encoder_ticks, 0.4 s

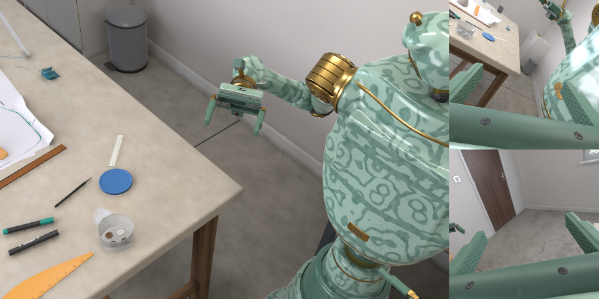R joints -36 15 66 143 -83 77 -73, 261 -352 401, 83 55 -7, 55 -83 2, 110. L joints 10 54 -33 117 -63 66 -87, 298 110 266, -11 -99 -7, -92 8 38, 110. Torso joints 408. Camera 931 213 1191, -54 -46 -71, -71 69 9
1641,2216,2800,3675,1109,2920,1216,110,2164,2665,1671,3374,1328,2795,1063,110,408

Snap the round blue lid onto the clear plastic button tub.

1621,2208,2812,3678,1150,2906,1186,110,2154,2671,1685,3392,1326,2788,1060,110,363
